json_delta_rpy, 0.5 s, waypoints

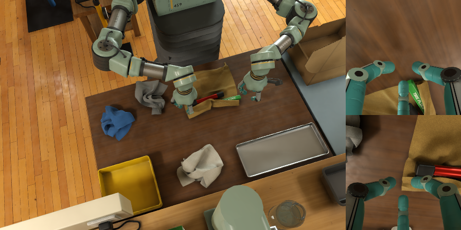R 510 -132 859, 0 0 -100, 35 94 0, 29, tips 0 -22 147, 20 11 147, -20 11 147. L 525 156 839, 0 0 -100, 100 2 0, 32, tips 0 24 146, 21 -12 147, -21 -11 146. Base. Camera 1037 -252 1953, -42 5 -91, 27 96 -7

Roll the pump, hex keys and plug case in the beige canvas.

{"right": {"position": {"x": 0.9, "y": -0.5, "z": 0.0}, "rotation": {"roll": -0.1, "pitch": -0.4, "yaw": 0.8}, "thumb": {"thumb_x": 0.0, "thumb_y": 0.3, "thumb_z": 0.1}, "index": {"index_x": -0.1, "index_y": 0.0, "index_z": 0.0}, "middle": {"middle_x": 0.3, "middle_y": -0.3, "middle_z": -0.1}}, "left": {"position": {"x": 0.8, "y": -0.2, "z": -19.5}, "rotation": {"roll": -0.1, "pitch": 0.0, "yaw": -0.7}, "thumb": {"thumb_x": 0.0, "thumb_y": 0.1, "thumb_z": 0.0}, "index": {"index_x": -0.2, "index_y": 0.0, "index_z": 0.0}, "middle": {"middle_x": -0.1, "middle_y": -0.3, "middle_z": 0.8}}, "base": {"forward": 0.1, "left": 0.0, "turn_left": 0.0}}
